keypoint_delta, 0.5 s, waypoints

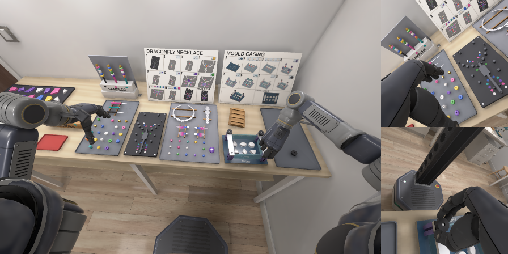R 338 580 301, 0 100 0, -63 0 -78, 18, tips 15 30 124, 24 62 125, 7 64 125, -10 40 62, -21 39 56. L -333 434 327, 0 100 0, -9 0 -100, 96, tips 15 12 123, 21 -106 124, 4 -106 125, -13 -107 122, -28 -104 102. Base. Camera 663, 0 80 61, 100 0 0

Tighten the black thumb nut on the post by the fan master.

R498499499499500467501500535t501509498i499496499m499495499r500500496l500500496 L500499499501501500501500500 B500500500
